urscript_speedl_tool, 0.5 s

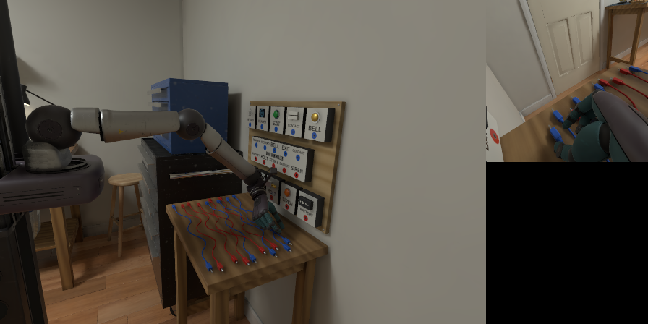R 145 414 777, 65 69 -31, -42 0 -91, 10, tips 15 28 125, 15 65 125, 6 43 74, -10 40 66, -21 39 60. Base. Camera 456, 1 23 97, 100 -4 0

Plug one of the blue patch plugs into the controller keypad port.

speedl(in_tool([0.006, 0.011, 0.021, 0.00, 0.00, 0.00]), a=5)
rq_move(228)
set_thumb([0.000, 0.000, 0.000])
set_index([0.000, 0.000, 0.000])
set_middle([0.000, 0.000, 0.000])
set_ring([0.000, 0.000, 0.000])
set_little([0.000, 0.000, 0.000])
set_base([0.000, 0.000, 0.000])
